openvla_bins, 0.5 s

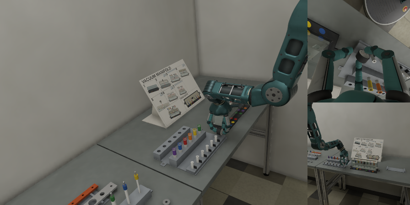R 321 126 1118, 15 90 41, -63 40 -66, 35, tips 0 -26 152, 22 13 152, -23 13 152. Base. Camera 674, -15 -90 -41

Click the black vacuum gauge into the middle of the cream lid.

128 128 128 128 128 128 4 128 137 127 119 122 126 137 123 127 128 128 128
